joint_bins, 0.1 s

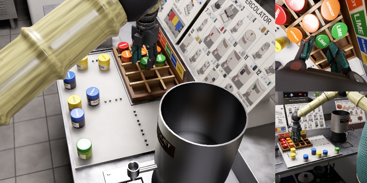R joints 116 3 41 78 -47 -55 29, 841 71 83, 1 0 -100, 36 -93 0, 49. Torso joints 599. Camera 232 -666 842, 45 56 -69, 80 -60 2

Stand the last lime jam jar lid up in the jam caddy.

132 130 128 133 129 129 129 124 128
